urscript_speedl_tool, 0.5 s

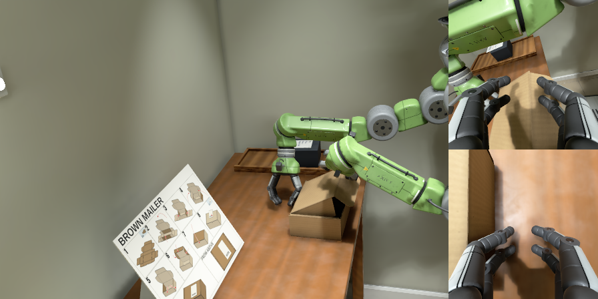R 109 833 1512, -14 93 -35, -93 0 36, 28, tips 18 -22 147, 18 22 146, -18 22 146, -18 -22 147. L 283 692 1439, 8 55 83, 87 37 -33, 43, tips 19 30 147, 18 -29 147, -18 -31 147, -18 36 147. Base. Camera 1638, -4 38 92, 99 12 0

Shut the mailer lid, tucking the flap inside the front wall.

speedl(in_tool([0.000, -0.001, 0.001, 0.00, 0.00, 0.00]), a=5) # right
rq_move(197) # right
set_thumb([0.002, 0.000, -0.002]) # right
set_index([0.000, 0.000, 0.000]) # right
set_middle([0.000, 0.000, 0.000]) # right
set_ring([0.000, 0.000, 0.000]) # right
speedl(in_tool([-0.028, -0.022, 0.020, -0.15, 0.00, -0.23]), a=5) # left
rq_move(167) # left
set_thumb([0.000, 0.000, 0.000]) # left
set_index([0.000, 0.000, 0.000]) # left
set_middle([0.000, 0.000, 0.000]) # left
set_ring([0.000, -0.011, -0.002]) # left
set_base([0.000, 0.000, 0.000])
